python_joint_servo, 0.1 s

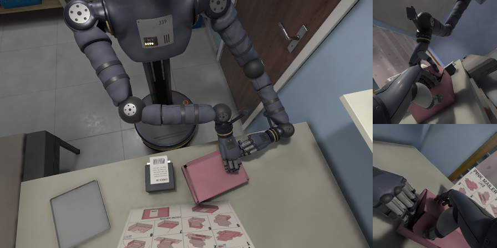R joints 66 -11 -86 68 21 -76 77, 573 184 939, 14 2 -99, 98 12 14, 84, tips 15 -2 124, 21 96 126, 3 96 125, -12 97 121, -27 96 107. L joints 32 34 -21 46 124 -92 -106, 533 251 891, 10 -73 -67, -6 67 -74, 25, tips 15 -27 124, 21 -67 125, 4 -67 125, -12 -67 121, -27 -69 109. Torso joints 759. Base. Camera 699 -70 1739, -37 14 -92, 27 96 4
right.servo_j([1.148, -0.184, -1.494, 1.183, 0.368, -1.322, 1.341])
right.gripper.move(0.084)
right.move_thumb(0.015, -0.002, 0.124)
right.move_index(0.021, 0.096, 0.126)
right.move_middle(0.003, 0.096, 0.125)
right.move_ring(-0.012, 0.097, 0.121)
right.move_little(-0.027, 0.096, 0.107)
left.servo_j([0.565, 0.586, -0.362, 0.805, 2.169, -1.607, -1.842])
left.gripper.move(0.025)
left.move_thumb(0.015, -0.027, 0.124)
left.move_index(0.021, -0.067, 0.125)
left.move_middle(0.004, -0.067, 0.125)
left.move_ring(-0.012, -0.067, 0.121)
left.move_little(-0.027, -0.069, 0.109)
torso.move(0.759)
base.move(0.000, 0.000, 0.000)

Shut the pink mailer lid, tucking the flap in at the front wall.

right.servo_j([1.170, -0.207, -1.492, 1.101, 0.440, -1.281, 1.301])
right.gripper.move(0.069)
right.move_thumb(0.015, 0.005, 0.125)
right.move_index(0.021, 0.095, 0.125)
right.move_little(-0.027, 0.096, 0.106)
left.servo_j([0.571, 0.578, -0.380, 0.777, 2.143, -1.603, -1.852])
left.gripper.move(0.010)
left.move_index(0.021, -0.057, 0.123)
left.move_middle(0.005, -0.056, 0.122)
left.move_ring(-0.012, -0.068, 0.121)
left.move_little(-0.027, -0.070, 0.109)
torso.move(0.758)
